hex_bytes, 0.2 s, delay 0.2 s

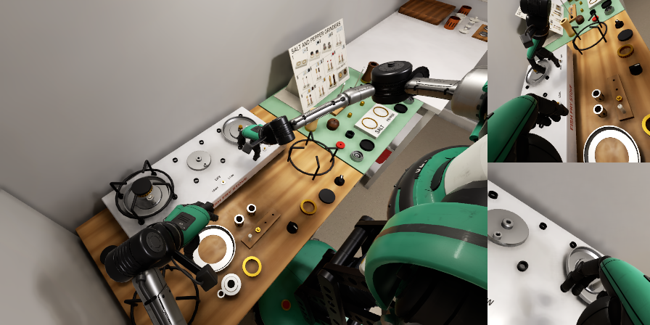R 32 656 526, -3 100 3, -59 -4 81, 56, tips 15 13 125, 24 83 125, 6 84 125, -10 41 66, -21 39 60. L -87 546 181, 0 100 0, -42 0 -91, 96, tips 15 12 123, 21 -106 124, 4 -106 125, -13 -107 122, -28 -104 102. Base. Camera 790, 2 81 59, 100 -2 0

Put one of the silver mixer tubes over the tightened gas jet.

91B6178758118068BA8EA8008197FF8007DC7FF8007D3800800800800800800800800800800800800800000800800800800800800800800800800800800800800800800800800
